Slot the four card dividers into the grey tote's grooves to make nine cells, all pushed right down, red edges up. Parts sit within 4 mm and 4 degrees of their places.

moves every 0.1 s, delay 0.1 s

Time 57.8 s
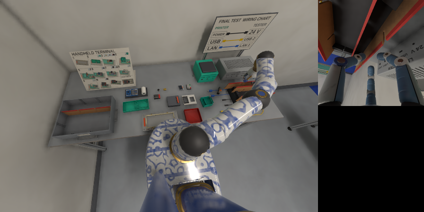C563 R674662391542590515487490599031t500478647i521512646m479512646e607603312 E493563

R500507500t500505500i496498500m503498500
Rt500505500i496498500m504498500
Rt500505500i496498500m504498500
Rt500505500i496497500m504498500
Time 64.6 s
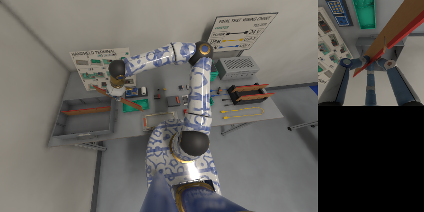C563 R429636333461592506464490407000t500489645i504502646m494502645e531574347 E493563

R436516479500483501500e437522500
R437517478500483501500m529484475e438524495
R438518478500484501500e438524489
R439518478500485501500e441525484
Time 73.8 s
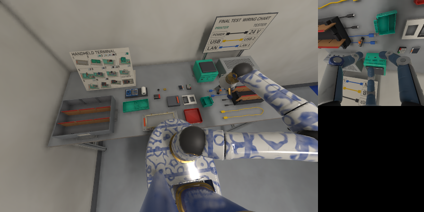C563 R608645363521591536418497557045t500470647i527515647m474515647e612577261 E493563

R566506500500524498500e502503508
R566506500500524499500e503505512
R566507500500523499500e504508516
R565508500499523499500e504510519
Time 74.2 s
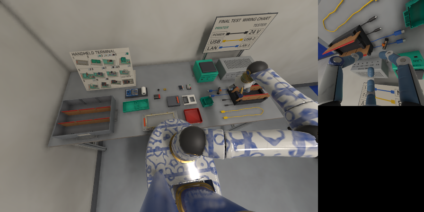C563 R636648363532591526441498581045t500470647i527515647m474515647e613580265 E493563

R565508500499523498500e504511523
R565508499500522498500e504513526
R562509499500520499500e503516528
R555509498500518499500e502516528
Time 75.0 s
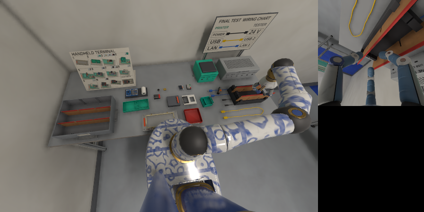C563 R678654362541591507485499599045t500470647i527515647m474515647e615590284 E493563

R505501500500502499500
hold
hold
hold
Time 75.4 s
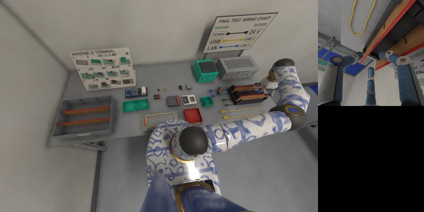C563 R680654362542591506488499599045t500470647i527515647m474515647e615591286 E493563

R500505501t500503500i497499500m503499500
R501510500t500505500i495498500m504498500
R501514500t500505500i495498500m504498500
R501517500t500505500i495497500m504497500
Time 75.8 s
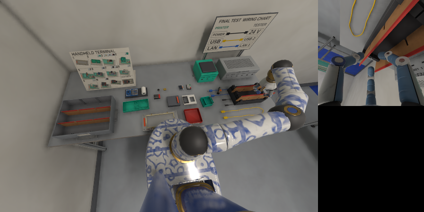C563 R680657361542591506488500599038t500473647i524514647m477514647e615592286 E493563

R500517501t500505500i495497500m504497500
R499515500t500505500i495497500m504497500
R499511500t500505500i495497500m505498500e501507498
R500507500t500505500i495497500m505498500e501507499
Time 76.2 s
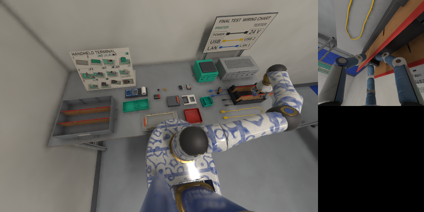C563 R680664362542591506488499599026t500480647i518510647m481511647e615595287 E493563

Rt500505500i495497500m505498500
R500501500t500505500i495497500m505497500
Rt500505500i495497500m505497500
Rt500505500i494497500m505497500
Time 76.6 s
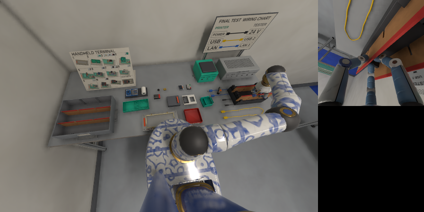C563 R680665362542591506488499599012t500487647i512507647m487508647e616596287 E493563

Rt500505500i494497500m505497500
Rt500500499i494497500m505497500
Rt500499499i497498499m505497499
Rt500502499
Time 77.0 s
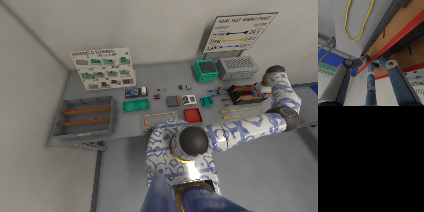C563 R680665362542591506488499599004t500487647i507504648m492505647e616596287 E493563

Rt500513495i486491491m512492492
Rt500522488i475485480m523487481
Rt500527483i468481470m530482472
Ri469482471m529483473
hold
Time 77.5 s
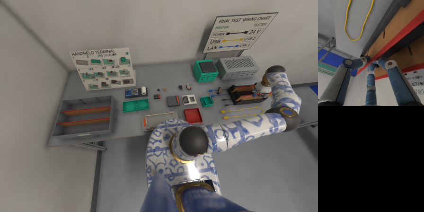C563 R680665362542591506488499599000t500491646i505503646m495504646e616596287 E493563

hold
R500496500
R500492500
R500485500
R499478500
R500470500
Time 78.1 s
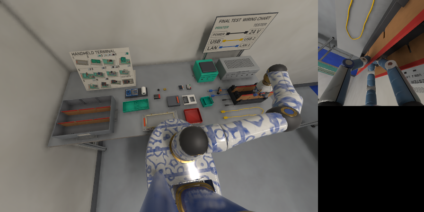C563 R680661362542591506487499599000t500491646i505504646m495504646e615593286 E493563

R499466500e498486502
R500468500e498489501
R500475500
R500482500
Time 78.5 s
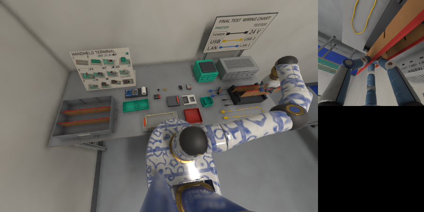C563 R680648362542591506487499599000t500491646i505504646m495504646e614588287 E493563

R500489500
R500495500
R500498500
hold
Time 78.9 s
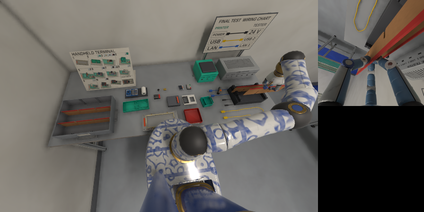C563 R680644362542591506487499599000t500491646i505504646m495504646e613586287 E493563

hold
R488498499500499500500
R475496498500497500500
R462493496500496500500e499484476
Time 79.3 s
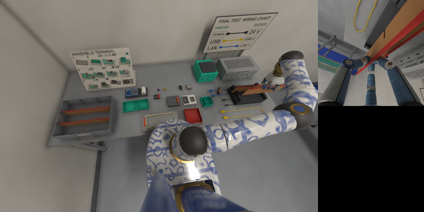C563 R677644361542590506486500599000t500491646i505504646m495504646e613585285 E493563

R452492496500495501500e498483474
R443491495500494501500e496481474
R437490495500493501500e494480477
R434491494499493502500e492480480
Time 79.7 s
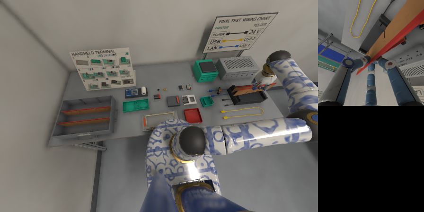C563 R653639359542590511477499597000t500491646i505504646m495504646e612576272 E493563

R434492494499493502500e492481485
R434493494499492502500e492483488
R434493494500492502500e491484491
R434493494500492502500e491484495
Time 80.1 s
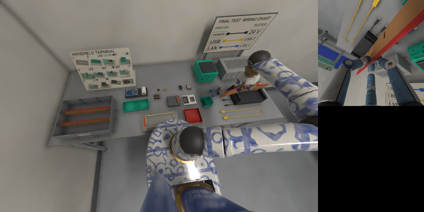C563 R629637357540590514468499595000t500491646i505504646m495504646e609569268 E493563

R434493494499492502500e491485499
R433494494499492502500e492486504
R434495494499492501500e492487507
R434496494500492501500e492487512
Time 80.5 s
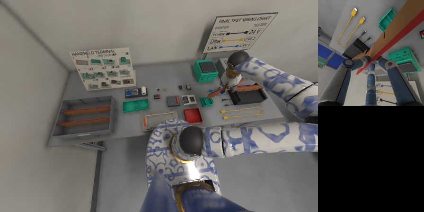C563 R601634354538591518458499591000t500491646i505504646m495504646e605563266 E493563

R433497494500491502500e491488516
R434497494499491502500e490487520
R433498494499491502500e487487526
R433498494499491502500e485486530
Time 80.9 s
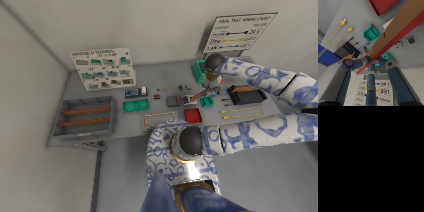C563 R570632351534591523446499584000t500491646i505504646m495504646e599555276 E493563

R433499493500491502500e481485533
R433499493500491502500e477484536
R433500493499490501500e471484539
R433501493499490501500e465484539
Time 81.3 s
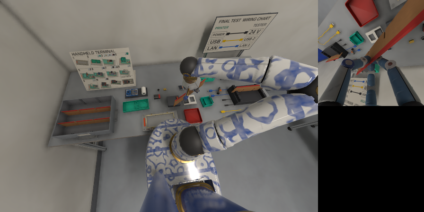C563 R545632348531591527437499577000t500491646i505504646m495504646e592550287 E493563

R433502493499490502500e460484538
R432502492499490502500e455485536
R433503492499490502500e451487532
R433504492500489502500e449490529
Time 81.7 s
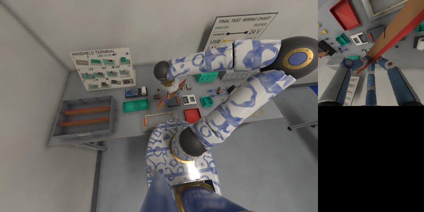C563 R518633345527591530426500568000t500491646i505504646m495504646e574542303 E493563

R433504492500489502500e447494527
R433504492499489502500e447499526
R433505492499489502500e448504525
R433505492499489502500e448509524
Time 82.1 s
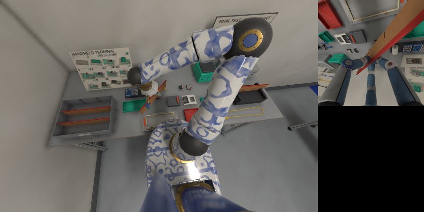C563 R487635341521592534416499554000t500491646i505504646m495504646e546539317 E493563

R433506491500489502500e448513523
R434506491500489501500e448517521
R434506491500488501500e448520518
R433507492500488502500e449522514
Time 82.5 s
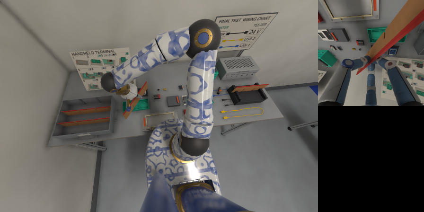C563 R463637338516592536410499543000t500491646i505504646m495504646e529544324 E493563

R434507491500488502500e450524509
R435508491500488501500e450525505
R435508491500488501500e451526501
R435509491500488502500e452527497
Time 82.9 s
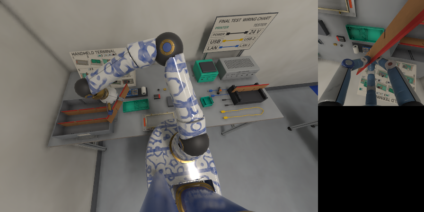C563 R435641334510592537404499527000t500491646i505504646m495504646e507554329 E493563

R434510491500487502500e452529492
R434510492500487501500e453530487
R435510491500487501500e454531483
R437511491500488502500e456532479
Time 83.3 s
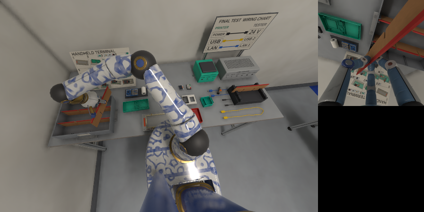C563 R404645330502593537400499508000t500491646i505504646m495504646e481570324 E493563

R439512492500488502500e458532474
R446510493500489502500e462531473
R454508494501490502500
R465507495501492502500
